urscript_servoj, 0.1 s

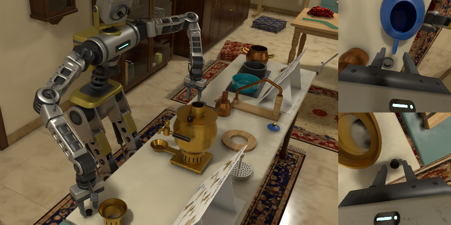R joints 57 75 -82 61 -85 65 3, 375 -597 32, 0 1 -100, -34 -94 0, 42. L joints 100 58 -124 115 -96 65 -31, 378 258 94, -1 1 -100, -100 -2 1, 48. Torso joints 406. Base. Camera 1059 -1326 1056, -39 76 -52, 87 49 5
servoj([0.9979, 1.3176, -1.4366, 1.0619, -1.4778, 1.1387, 0.0564]) # right
rq_move(157) # right
servoj([1.7433, 1.0061, -2.1640, 2.0099, -1.6792, 1.1357, -0.5489]) # left
rq_move(144) # left
set_torso([0.406])
set_base([0.000, 0.000, 0.0000])

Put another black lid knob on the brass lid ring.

servoj([0.9717, 1.2996, -1.4422, 1.0425, -1.4724, 1.1006, 0.0534]) # right
